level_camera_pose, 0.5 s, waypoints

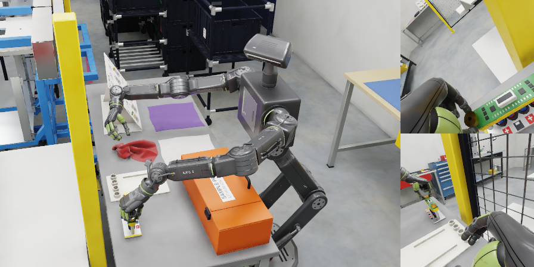R -309 1115 1653, 54 66 -52, -61 -12 -78, 40, tips 15 19 125, 24 74 125, 7 74 125, -10 40 66, -22 39 59. L -214 1163 1187, 0 100 0, 96 0 29, 10, tips 14 -29 124, 16 -64 125, 6 -44 75, -10 -41 67, -21 -40 60. Base. Camera 1257, 2 55 83, 100 -3 0
R423779663554566448439488422040t500500500i500500500m500500500r500500500l500500500 L447791547500600500596500529010t500500500i500500500m500500500r500500500l500500500 B500500500

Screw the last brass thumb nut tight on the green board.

Rl500500499 L446791547500600500596500529000t492486499i509512498m500500499r500500499
